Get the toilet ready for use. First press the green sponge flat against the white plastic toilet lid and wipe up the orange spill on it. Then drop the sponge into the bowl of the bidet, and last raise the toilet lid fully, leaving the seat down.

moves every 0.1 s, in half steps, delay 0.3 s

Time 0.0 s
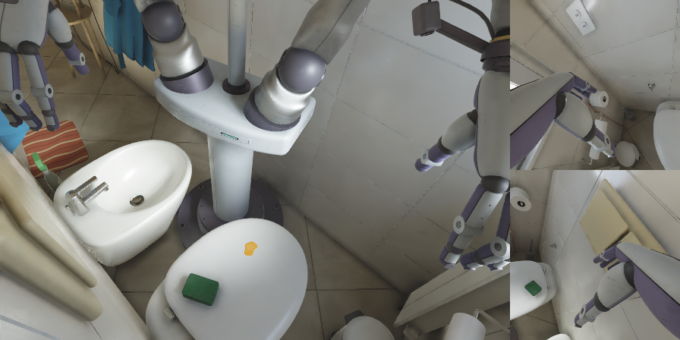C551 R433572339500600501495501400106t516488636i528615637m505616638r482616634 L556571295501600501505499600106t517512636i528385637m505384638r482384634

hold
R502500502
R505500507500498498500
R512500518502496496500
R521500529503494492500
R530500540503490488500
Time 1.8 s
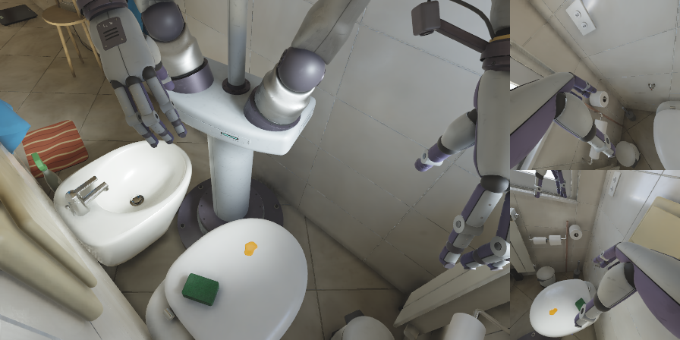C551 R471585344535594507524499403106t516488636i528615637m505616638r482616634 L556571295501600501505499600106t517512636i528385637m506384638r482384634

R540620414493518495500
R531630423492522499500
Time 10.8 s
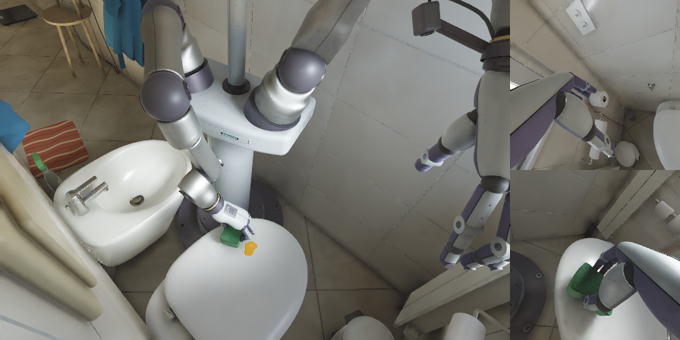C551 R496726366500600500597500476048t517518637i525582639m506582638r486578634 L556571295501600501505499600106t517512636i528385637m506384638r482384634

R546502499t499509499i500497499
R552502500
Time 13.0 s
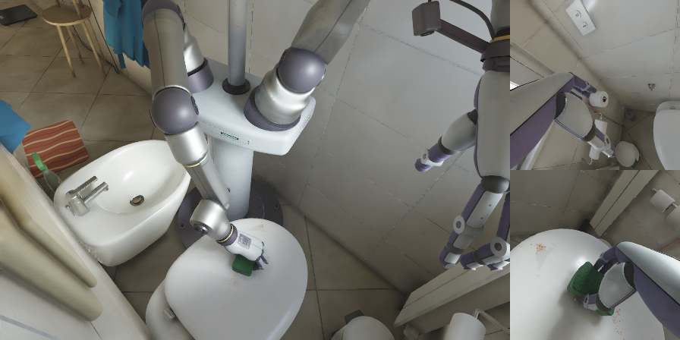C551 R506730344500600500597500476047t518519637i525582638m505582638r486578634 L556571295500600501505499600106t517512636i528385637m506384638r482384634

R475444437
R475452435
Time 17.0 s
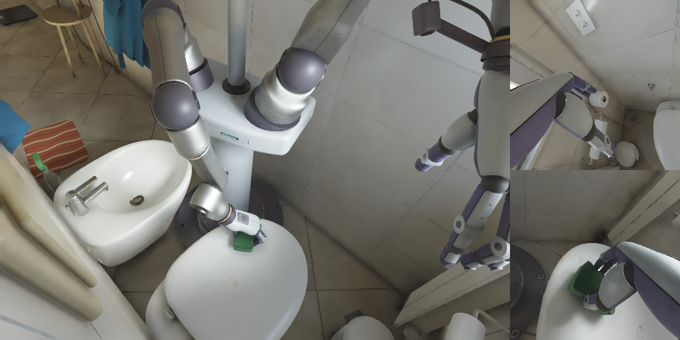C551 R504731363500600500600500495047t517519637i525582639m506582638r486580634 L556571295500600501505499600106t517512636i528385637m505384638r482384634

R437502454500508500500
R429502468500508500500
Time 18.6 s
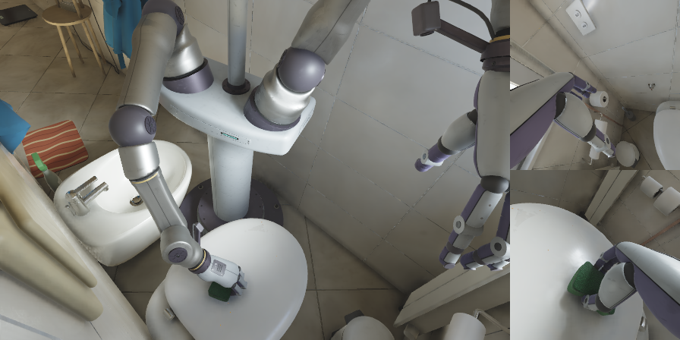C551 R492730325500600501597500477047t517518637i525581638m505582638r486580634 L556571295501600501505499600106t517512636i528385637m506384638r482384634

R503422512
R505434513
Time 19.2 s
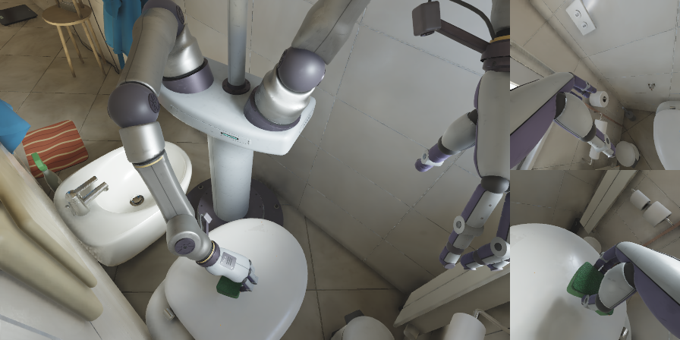C551 R497712324500600500597500477047t517518637i525582638m505582638r486580634 L556571295501600501505499600106t517512636i528385637m505384638r482384634

hold
Lt505497501i500497499m500499500
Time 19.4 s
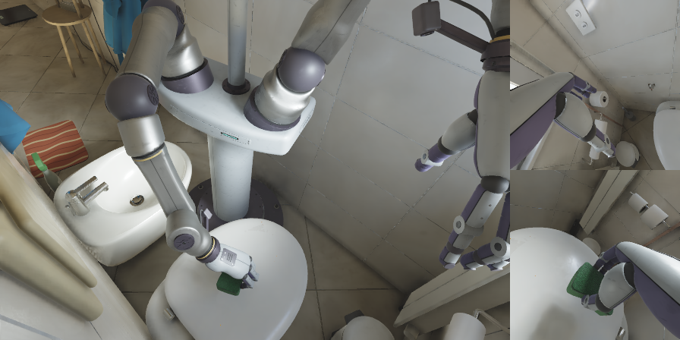C551 R497710325500600500597500477047t517518637i525582638m505582638r486580634 L556571295501600501505499600106t517512636i528385637m506384638r482384634

Lt537474501i502486494m500491499r500497499
Lt562441487i503470482m500475494r499487495
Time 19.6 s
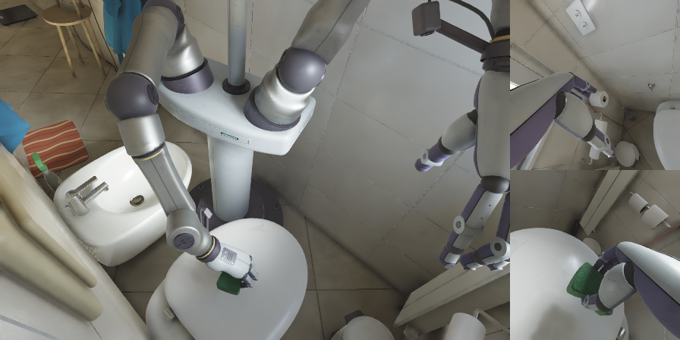C551 R497710325500600500597500477047t517518637i525582638m506582638r486580634 L556571295501600501505499600106t517512636i528385637m506384638r482384634

Lt558413465i504463473m500462486r498475489
Lt517404449i503474479m500462481r496464478
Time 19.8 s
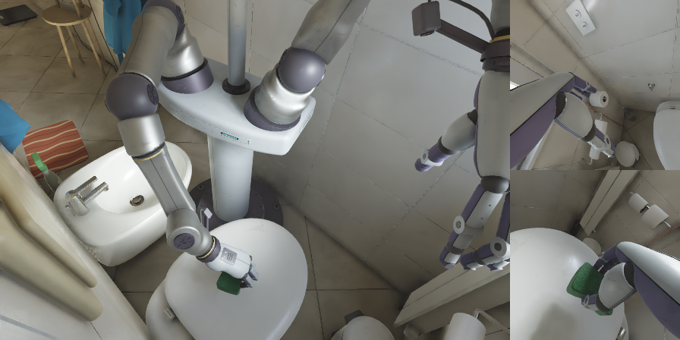C551 R497710325500600500597500477047t517518637i525582638m506582638r486580634 L556571295501600501505499600106t518512636i528385637m506384638r482384634

Lt486428457m500474483r497470479
Lt476462478i500497496m500484486r498484487
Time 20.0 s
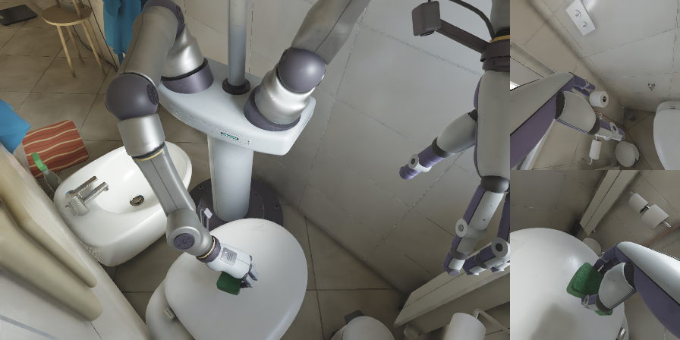C551 R497710325500600500597500477047t517518637i525582638m506582638r486580634 L556571295501600501505499600093t568474632i531363626m506367635r482376631

Lt483487494i500497496m500492491r499493492
Lt491495499i500497496
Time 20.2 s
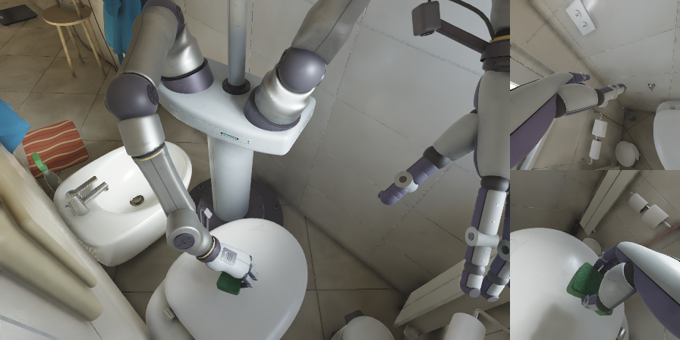C551 R497710325500600500597500477047t517518637i525582638m506582638r486580634 L556571295501600501505499600062t588425605i533347613m505346626r480358623

R493500507500502500500 Li500497496
R482500520500504500500
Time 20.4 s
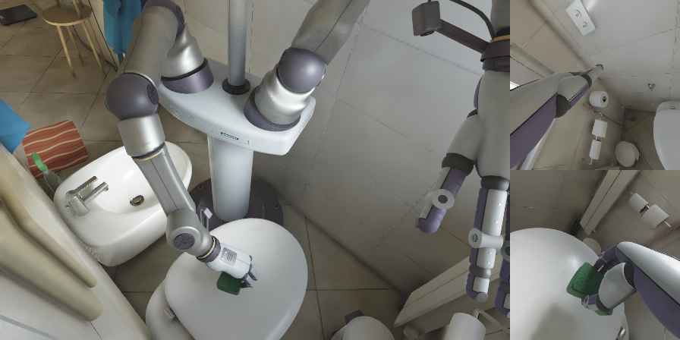C551 R497710325500600500597500477047t517518637i525582638m506582638r486580634 L556571295501600501505499600034t570390583i533345610m505334616r478343610

R467502539498506500500
R451504557498510500500 Lt501500500
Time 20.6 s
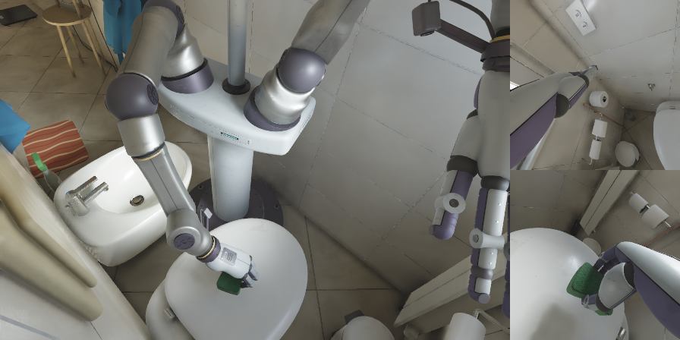C551 R497710325500600500597500477047t517518637i525582638m505582638r486580634 L556571295501600501505499600034t563387582i533342607m506331611r478341607

R437506571500510502500
R431506579502510502500
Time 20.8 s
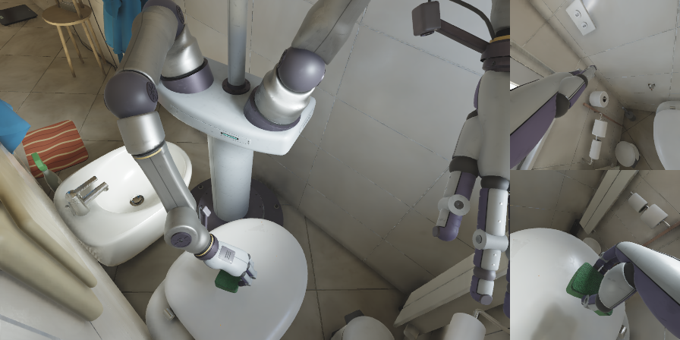C551 R495710328501600500597499475047t517518637i525582638m505582638r486580634 L556571295501600501505499600034t561386582i534341605m506330611r478340606

R428506582502512502500 Lt497499500
R430506581502512502500 Lt496498500
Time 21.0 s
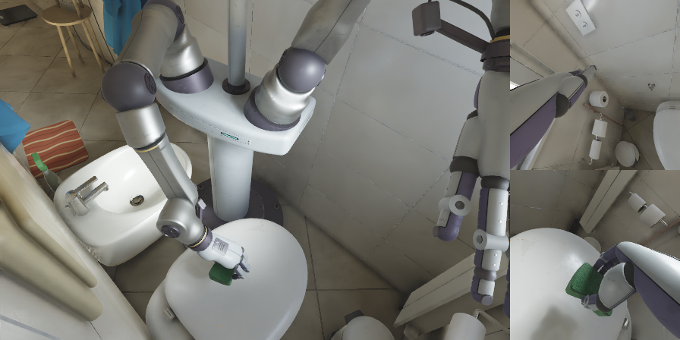C551 R491710333501600499596499472047t517518637i525582638m505582638r486580634 L556571295501600501505499600034t562386582i534341605m505330611r478340606

R428506580502512502500 Lt497499500
R428508582502512502500 Lt499500500
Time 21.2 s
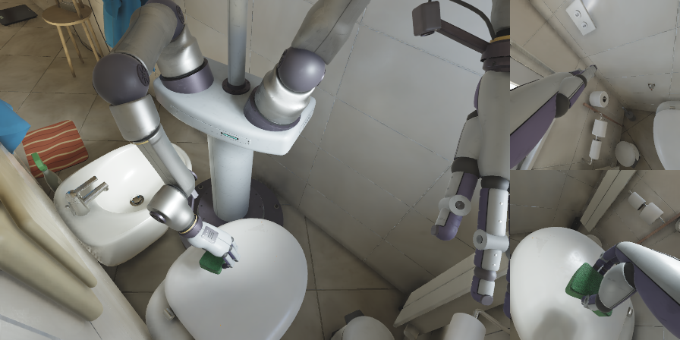C551 R483711341501600500595499469047t517518637i525582638m506582638r486580634 L556571295500600501505499600034t563386582i534341605m505330611r478340606

R430508581500512502500 Lt502501500
R428508580500512500500
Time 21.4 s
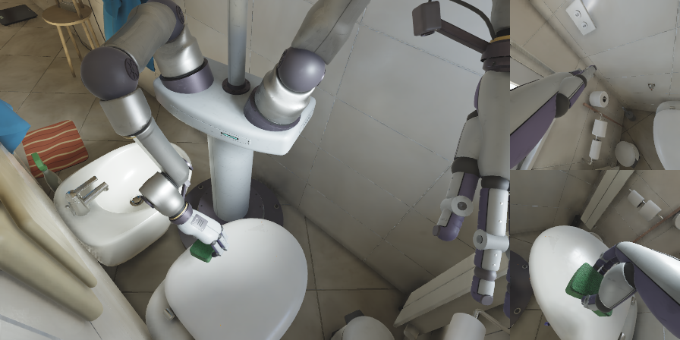C551 R475711350501600500593499464047t517518637i525582638m506582638r486580634 L556571295500600501505499600033t561385582i534341605m505330611r478340606

R428506580502512500500 L502508500502502498500
R430506581502512502500 L504526502507506495500
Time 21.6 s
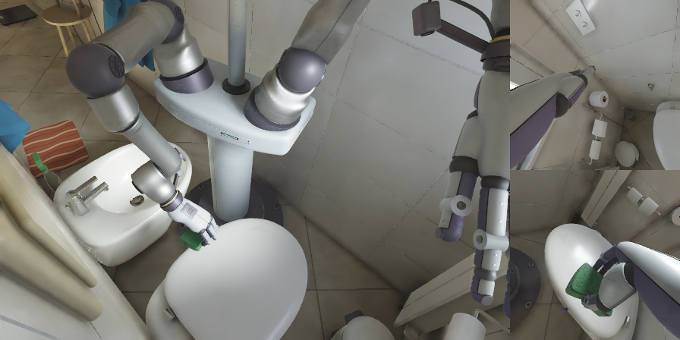C551 R467712358500600500592500460047t517518637i525582638m506582638r486580634 L556571295500600501505499600033t559385582i534341605m505330611r478340606

R430508581502510502500 L510548503513510491500
R428508580502512500500 L514570504521514490500
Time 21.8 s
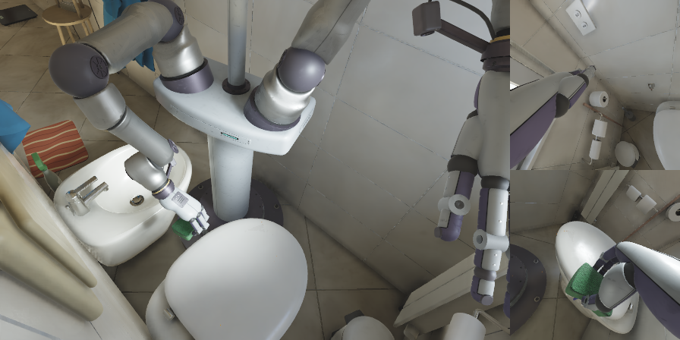C551 R459713367501600499590499456047t517518637i525582638m506582638r486580634 L556571295500600501505499600033t561386582i534341605m505330611r478340606

R431508579500512500500 L517588506525518489500
R431508579500512502500 L521596510526522487500
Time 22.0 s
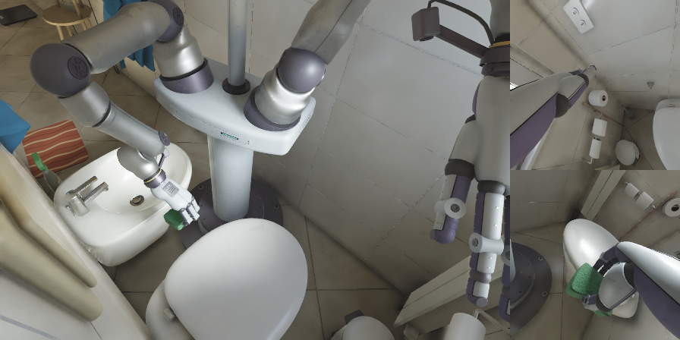C551 R452713376500600499587499451047t517518637i525582638m506582638r486580634 L557574296502600503507497600034t561386582i534341605m505330611r478340606

R430508581502512502500 L522602517525524489500
R428508582502512500500 L526606519527524493500
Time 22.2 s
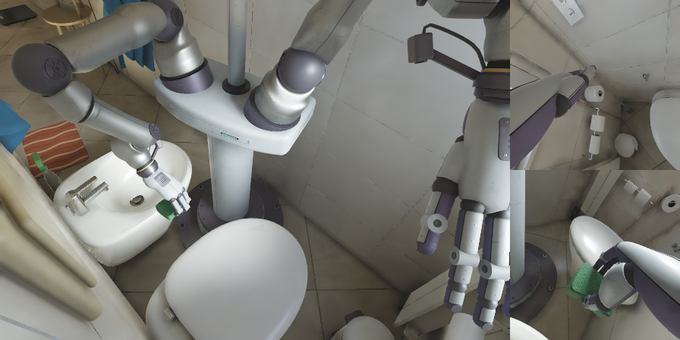C551 R444714385501600500585499448047t517518637i525582638m505582638r486580634 L558581297506599510512489599034t561386582i534341605m505330611r478340606

R428508582502512500500 L528604523527524497500
R430508581502510500500 L527602527524522499500
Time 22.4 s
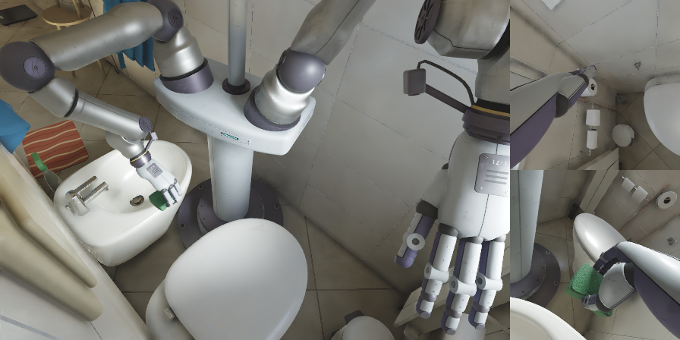C551 R436715393500600499583499444047t517518637i525582638m506582638r486580634 L561592298511597519519479596034t561386582i534341605m506330611r478340606

R430510581502512502500 L529602530522522501500
R430510581502512502500 L529600531520522504500
